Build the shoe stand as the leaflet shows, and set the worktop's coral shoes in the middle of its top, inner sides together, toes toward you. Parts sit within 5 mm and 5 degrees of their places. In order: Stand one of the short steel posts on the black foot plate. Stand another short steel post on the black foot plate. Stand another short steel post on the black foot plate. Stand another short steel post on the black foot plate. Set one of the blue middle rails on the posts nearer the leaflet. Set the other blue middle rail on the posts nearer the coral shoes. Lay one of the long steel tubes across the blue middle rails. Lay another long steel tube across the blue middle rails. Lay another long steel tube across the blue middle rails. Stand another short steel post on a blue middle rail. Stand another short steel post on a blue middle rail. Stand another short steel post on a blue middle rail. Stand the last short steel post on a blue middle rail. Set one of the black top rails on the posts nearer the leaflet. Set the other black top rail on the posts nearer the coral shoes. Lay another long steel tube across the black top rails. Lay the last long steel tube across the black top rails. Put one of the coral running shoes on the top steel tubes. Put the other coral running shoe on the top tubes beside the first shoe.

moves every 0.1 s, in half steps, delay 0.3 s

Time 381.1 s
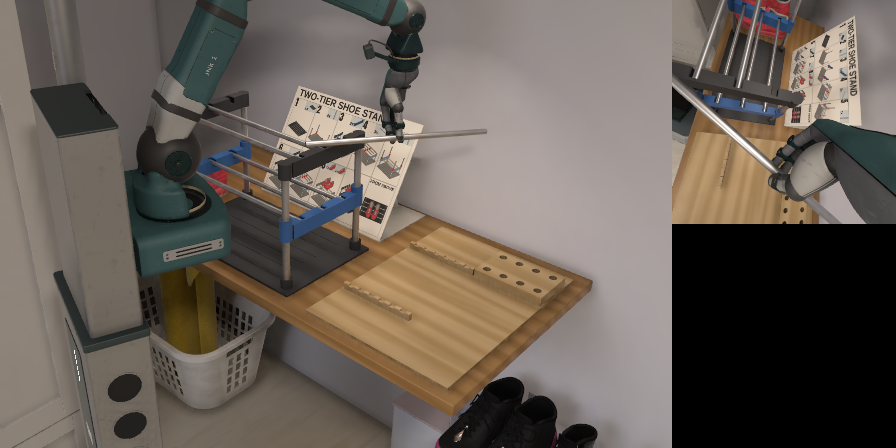C528 R532642618513580441484560578007t516535624i524557625m507558625e460557586

R439498551500536500500
R431498559500536500500
R425500562500536500500
R421502564500534500500
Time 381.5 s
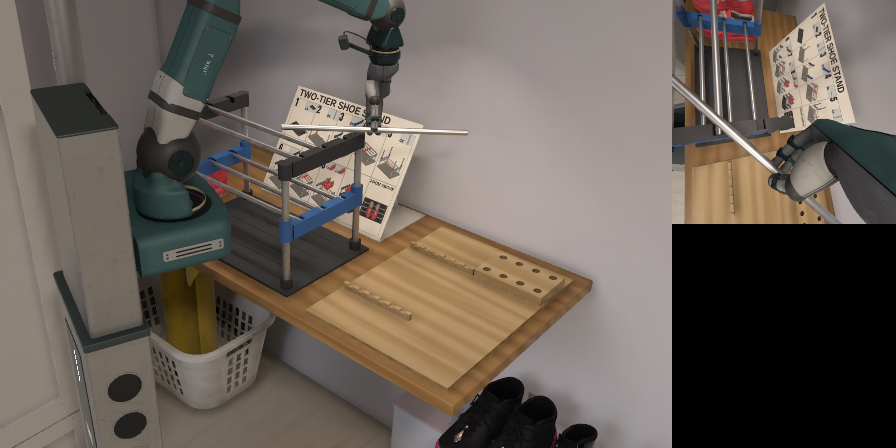C528 R520642628496580440505560580007t516535624i524557625m507558625e456555587

R419500566500532500500
R419500566500530500500
R421502566500530500500
R421502566500530500500
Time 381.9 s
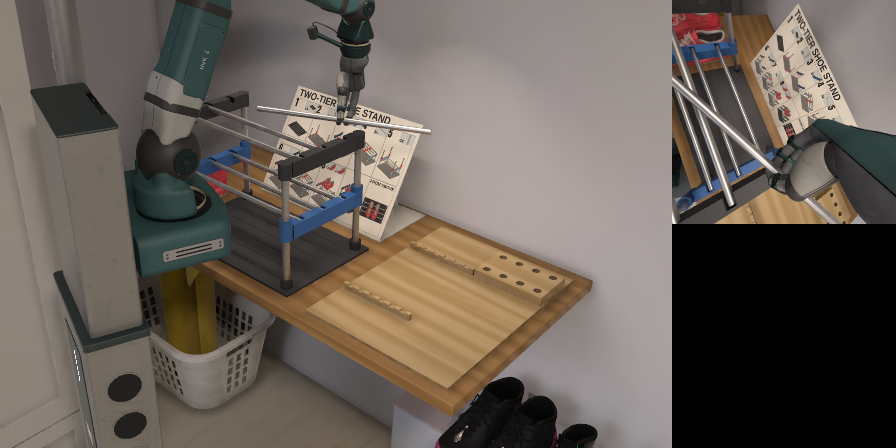C528 R502642642481580443526560576007t516535624i524557625m507558625e450554589

R421502566500530500500
R425504560500528500500
R435508553500526500500
R458516536500518500500
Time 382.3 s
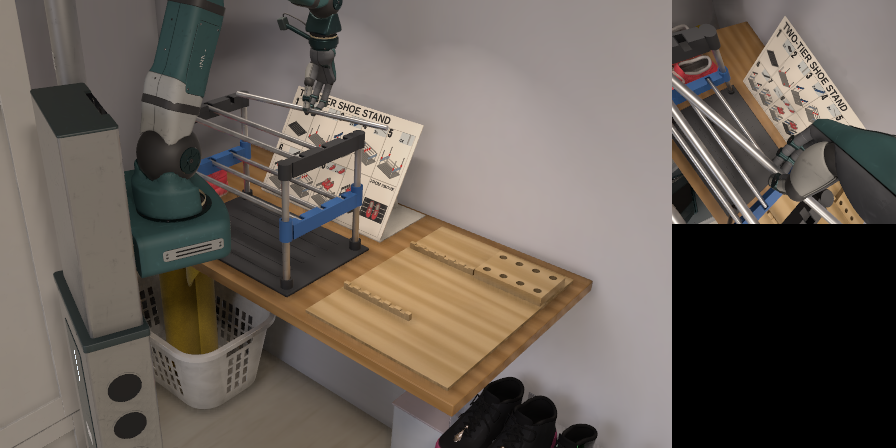C528 R484642657468580449542560568007t516535624i524557625m507558625e445553593

R477522519500510500500
R492516506
hold
hold
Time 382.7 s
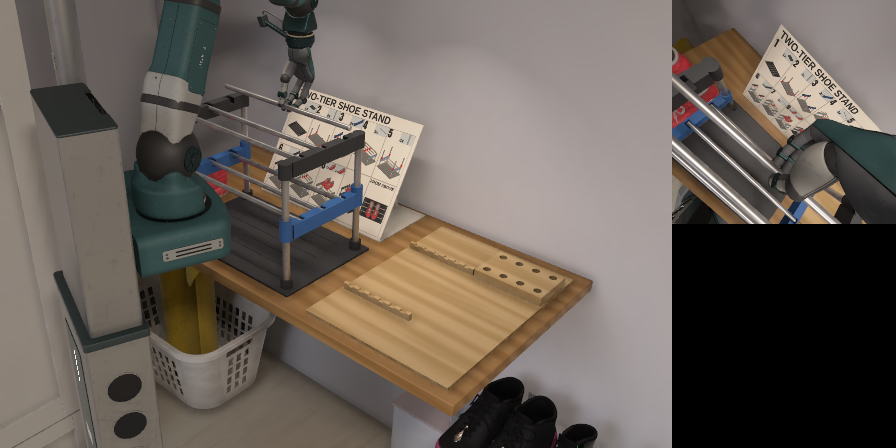C528 R472645667460580454552560560007t516535624i524557625m507558625e442554597

hold
hold
R502502500
R504506500500502500500
R504510500
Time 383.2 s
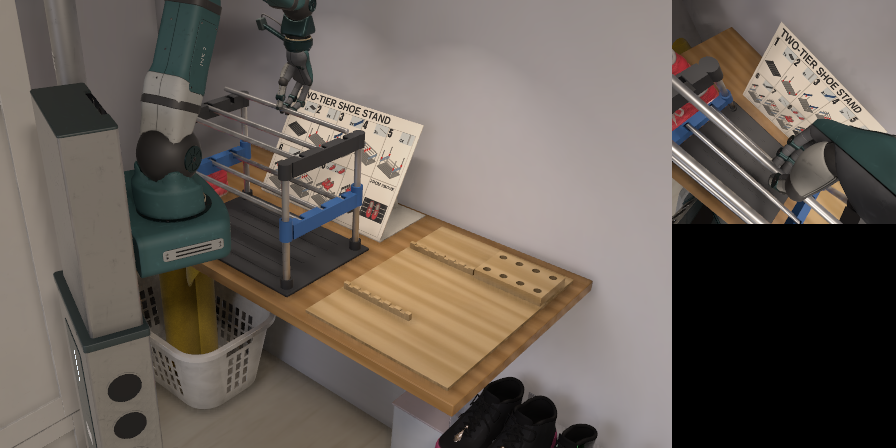C528 R471646667460580455553560560007t516535624i524557625m507558625e442555598

R502512500
R500514500
R500516498
R500516498
